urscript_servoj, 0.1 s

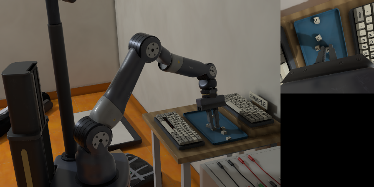R joints -35 47 67 -20 73 111, 527 239 25, 12 -33 -94, -93 -36 1, 15. Torso joints 373. Camera 300 -1347 816, -4 93 -37, 100 2 -6
servoj([-0.6140, 0.8129, 1.1780, -0.3565, 1.2678, 1.9421])
rq_move(221)
set_torso([0.373])

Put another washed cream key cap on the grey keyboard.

servoj([-0.6167, 0.7887, 1.1802, -0.3566, 1.2765, 1.9235])
rq_move(226)
